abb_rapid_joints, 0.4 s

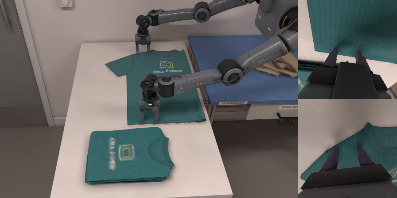R joints 54 11 2 29 -36 -83 -64, 670 -338 823, 0 -1 -100, -100 1 0, 58. L joints 52 6 1 34 -32 -86 -63, 673 273 824, -1 0 -100, -100 0 1, 58. Torso joints 428. Base. Camera 772 1340 1845, -7 -76 -64, -100 7 2
T_ROB_R: MoveAbsJ [54.2,11.4,2.4,29.2,-36.4,-82.7,-63.9], vmax, fine, tool0;
T_ROB_R: g_MoveTo 58.5;
T_ROB_L: MoveAbsJ [52.2,5.6,1.4,33.8,-31.8,-85.9,-63.4], vmax, fine, tool0;
T_ROB_L: g_MoveTo 58.0;
Set_torso [427.8];
Set_base [0.0,0.0,0.0];

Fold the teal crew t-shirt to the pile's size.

T_ROB_R: MoveAbsJ [54.3,11.4,2.1,28.8,-36.1,-82.3,-64.1], vmax, fine, tool0;
T_ROB_L: MoveAbsJ [52.1,5.7,1.4,33.6,-31.8,-85.5,-63.6], vmax, fine, tool0;
Set_base [-0.2,0.2,0.0];
